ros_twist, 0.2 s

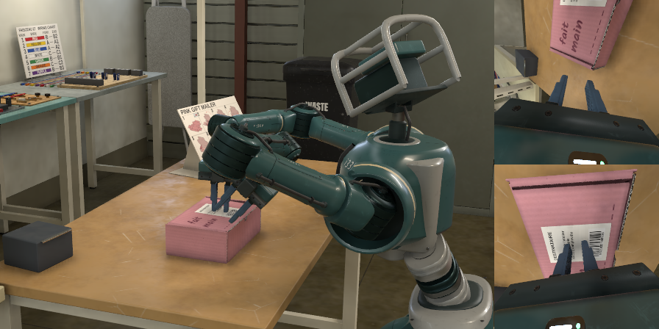R 473 -66 91, 3 1 -100, -99 -16 -3, 20. L 391 98 140, 64 -2 -77, -77 1 -64, 35. Base. Camera -164 1564 660, 32 -91 -25, -94 -33 1

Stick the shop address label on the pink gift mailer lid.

right_twist: {linear: {x: -0.025, y: 0.000, z: 0.085}, angular: {x: 0.00, y: 0.00, z: 0.00}}
right_gripper: {position: 0.020}
left_twist: {linear: {x: 0.000, y: 0.000, z: 0.000}, angular: {x: 0.00, y: 0.00, z: 0.00}}
left_gripper: {position: 0.035}
cmd_vel: {linear: {x: 0.000, y: 0.000}, angular: {z: 0.00}}
